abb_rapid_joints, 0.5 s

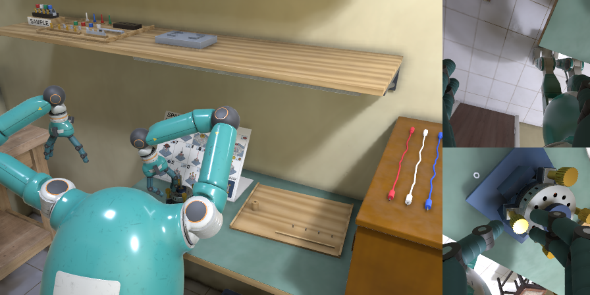R joints 152 40 -92 117 -64 88 -24, 357 -21 979, 16 -27 -95, 55 -77 31, 28, tips 0 -23 146, 12 23 147, -12 22 147. L joints 124 109 -54 122 -51 115 -37, 320 341 1095, 0 0 -100, 0 -100 0, 126, tips 0 75 145, 12 -74 147, -12 -74 147. Torso joints 378. Camera -834 -500 1815, 86 20 -46, 22 -98 0
T_ROB_R: MoveAbsJ [152.2,40.0,-92.1,116.6,-63.8,88.2,-24.0], vmax, fine, tool0;
T_ROB_R: g_MoveTo 28.3;
T_ROB_R: Set_thumb [0.0,-22.8,145.8];
T_ROB_R: Set_index [11.5,23.1,146.8];
T_ROB_R: Set_middle [-11.5,22.1,146.8];
T_ROB_L: MoveAbsJ [124.2,108.9,-53.6,121.6,-51.3,115.1,-37.3], vmax, fine, tool0;
T_ROB_L: g_MoveTo 126.1;
T_ROB_L: Set_thumb [0.0,75.1,145.4];
T_ROB_L: Set_index [11.5,-74.0,146.6];
T_ROB_L: Set_middle [-11.5,-74.0,146.6];
Set_torso [377.8];

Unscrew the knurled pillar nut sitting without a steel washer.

T_ROB_R: MoveAbsJ [159.4,39.2,-100.4,116.2,-60.0,81.3,39.3], vmax, fine, tool0;
T_ROB_R: g_MoveTo 27.5;
T_ROB_R: Set_thumb [0.0,-22.8,145.9];
T_ROB_R: Set_index [11.5,21.3,146.4];
T_ROB_R: Set_middle [-11.5,21.8,146.9];
T_ROB_L: MoveAbsJ [124.0,109.0,-53.7,121.7,-51.3,115.0,-37.4], vmax, fine, tool0;
